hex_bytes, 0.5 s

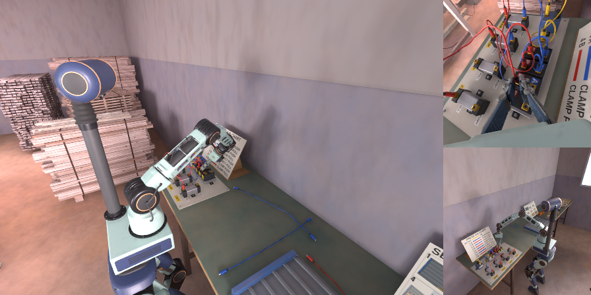R -129 714 1192, -59 77 26, 41 0 91, 13. Base. Camera 818, -1 43 90, 100 2 0

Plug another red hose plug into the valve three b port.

7F380481D7FF7F6802CCF800800800
